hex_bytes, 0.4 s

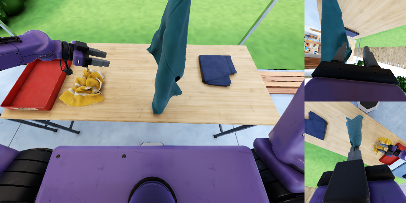R 69 79 361, 0 100 0, -80 0 -61, 2. L -217 384 401, 75 58 33, -40 1 91, 50. Base. Head 0 64. Camera 734, 0 90 44, 100 0 0

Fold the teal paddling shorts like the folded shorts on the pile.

7DA7D58208107F05EFFFF800800800800800800778800800800800800
